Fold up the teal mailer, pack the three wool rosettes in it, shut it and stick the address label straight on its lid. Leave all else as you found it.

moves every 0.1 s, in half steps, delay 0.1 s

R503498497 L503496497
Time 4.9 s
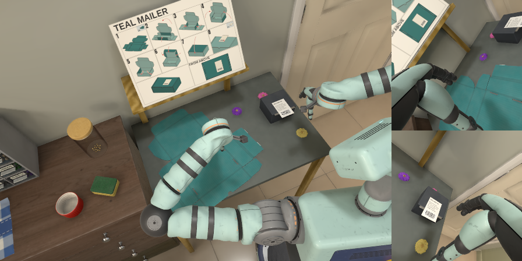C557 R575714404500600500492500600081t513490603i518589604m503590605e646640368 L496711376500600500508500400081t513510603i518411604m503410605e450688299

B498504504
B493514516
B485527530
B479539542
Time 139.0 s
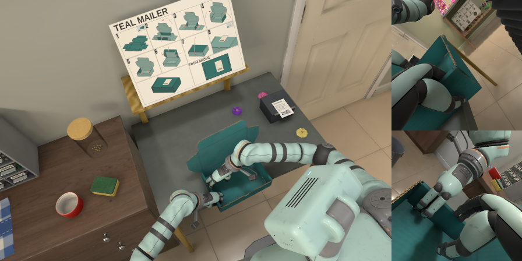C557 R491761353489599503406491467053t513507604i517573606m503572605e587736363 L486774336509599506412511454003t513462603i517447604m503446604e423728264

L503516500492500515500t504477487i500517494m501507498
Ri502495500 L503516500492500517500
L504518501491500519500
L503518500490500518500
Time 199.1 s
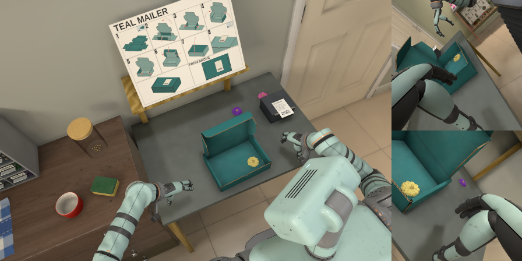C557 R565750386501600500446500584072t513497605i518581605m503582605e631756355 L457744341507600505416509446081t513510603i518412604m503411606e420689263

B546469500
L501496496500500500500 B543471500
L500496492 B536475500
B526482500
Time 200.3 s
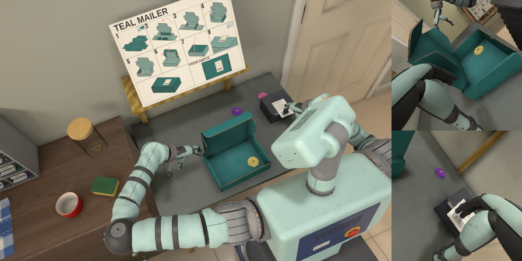C557 R572751417501600500446501584072t513497605i518581605m503582605e637756382 L464745372507600504416509446081t513510603i518412604m503411606e427689289

hold
hold
hold
R484498518
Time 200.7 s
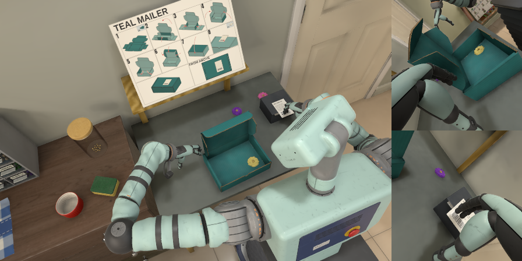C557 R572751416501600500446500584072t513497605i518581605m503582605e637756382 L464745372507600505416509446081t513510603i518412604m503411606e427689289

R464500537
R440500559
R419500575e417490539
R407502583
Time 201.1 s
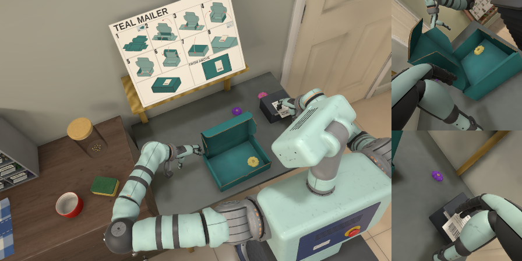C557 R561751427501600499446501584072t513497605i518581605m503582605e624754389 L464745372507600505416509446081t513510603i518412604m503411606e427689289

R403504579
R403506569503500503500
R406512558
R403532542
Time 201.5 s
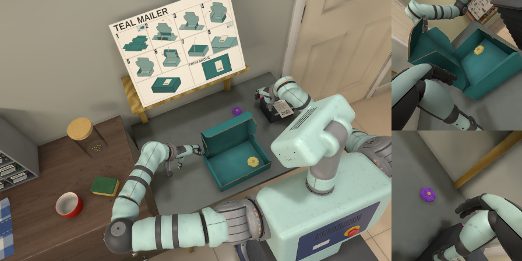C557 R540754444501600499446502584072t513497605i518581605m503582605e606747397 L464745372507600504416509446081t513510603i518412604m503411606e427689289

R402552528
R417556517
R438548509
R468526503
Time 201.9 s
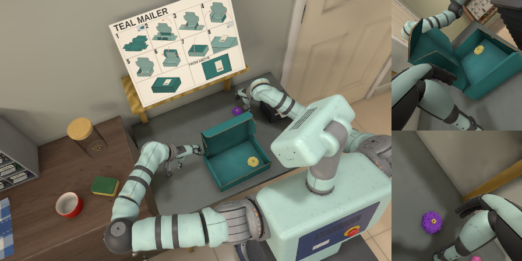C557 R520765450501600499446501584072t513497605i518581605m503582605e594743398 L464745372507600504416509446081t513510603i518412604m503411606e427689289

R490506499
R501498499
hold
hold
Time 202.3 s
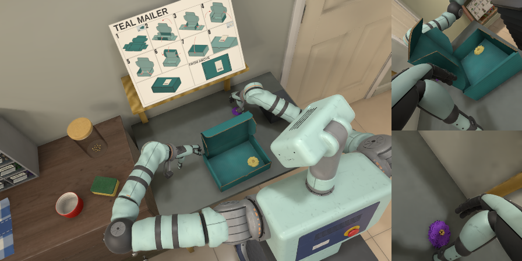C557 R517767450500600500446500584072t513497605i518581605m503582605e593743397 L464745372507600505416509446081t513510603i518412604m503411606e427689289

hold
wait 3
R501502501t500505500i500494500m500495500
R502508504
R500514503t500504500i500495500m500495500
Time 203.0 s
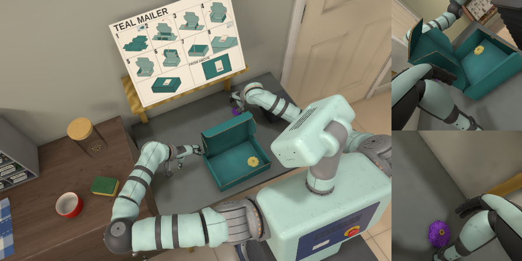C557 R517768451500600500446500584067t513499605i518578605m503579605e593743397 L464745372507600505416509446081t513510603i518412604m503411606e427689289

R501520501t500504500i500495500m500495500
R503526500t500504500i500495500m500495500
R503530500t500504500i500495500m500495500
R501520499t500504500i500495500m500495500
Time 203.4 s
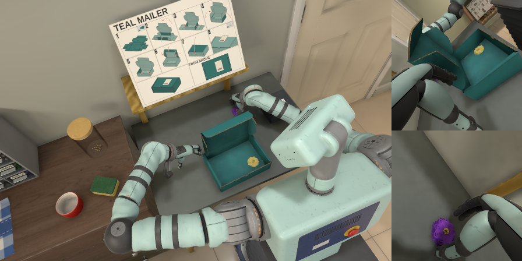C557 R517774451500600500446500584056t513504605i517572605m504573605e594745396 L464745372507600505416509446081t513510603i518412604m503411606e427689289

Rt500504500i500495500m500495500
Rt500504500i500495500m500495500
Rt500504500i500495500m500495500
Rt500504500i500495500m500495500
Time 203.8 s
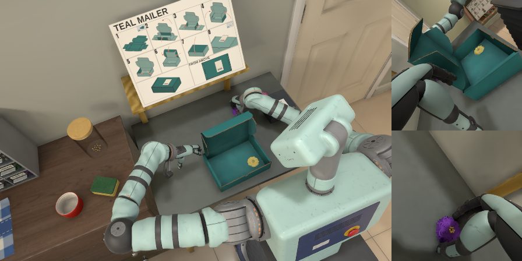C557 R516776451500600500446500584046t513508605i517566605m504567605e594745396 L464745372507600505416509446081t513510603i518412604m503411606e427689289

Rt500504500i500495500m500495500
Rt500505500i500495500m500495500
Ri500495500m500495500
Rt500505500i500495500m500495500
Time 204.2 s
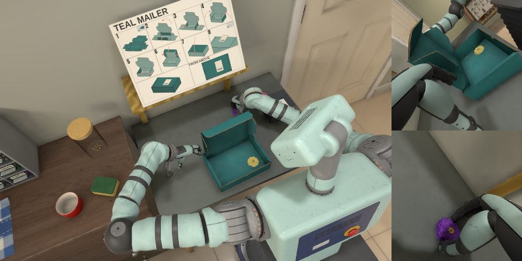C557 R516776451500600500446500584038t513511605i517561605m504562605e594745396 L464745372507600505416509446081t513510603i518412604m503411606e427689289

Rt500505500i500494500m500494500
Rt500506500i500494500m500494500
Rt500506500i500493500m500494500
Rt500507499i500493499m500493499
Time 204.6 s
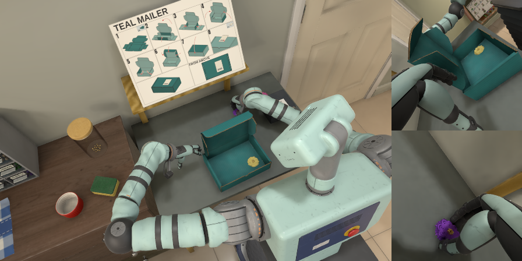C557 R516776451500600500446500584031t513513605i517557606m504557606e594745396 L464745372507600505416509446081t513510603i518412604m503411606e427689289

Rt500503499i500492499m500493499
Ri500492499m500493499
Rm500494500
Ri500494500m500494500
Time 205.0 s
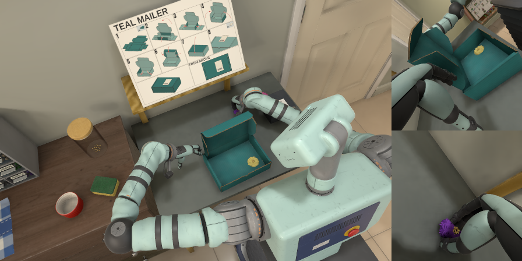C557 R516776451500600500446500584022t513515604i517549606m504549606e594745396 L464745372507600505416509446081t513510603i518412604m503411606e427689289

Ri500494500m500494500
Ri500493499m500493499
Ri500492498m500493499
Rt500504500i500497499m500498499
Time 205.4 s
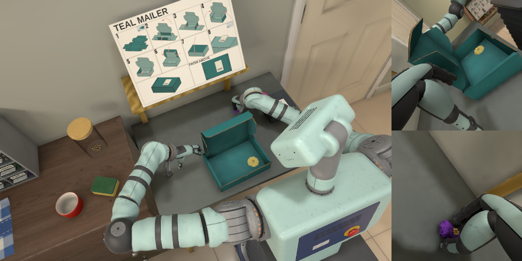C557 R516776451500600500446500584017t513514604i518544606m504543606e594745396 L464745372507600505416509446081t513510603i518412604m503411606e427689289

R501494499t501512499i499493498m500497498
R501480499t502521496i499489495m500495496
R503462500t502524494i498486494m500493496
R503450500t501520494i498488494m501493497
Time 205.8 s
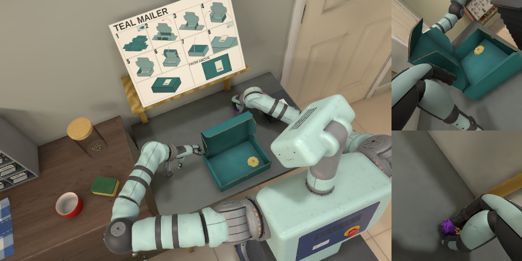C557 R516773451500600500446500584003t513523604i519538604m503539604e593744397 L464745372507600505416509446081t513510603i518412604m503411606e427689289

R503450497t501519494i496488494m501493498
R503468497m501493497
Rt502520494i497487494m500493497
hold
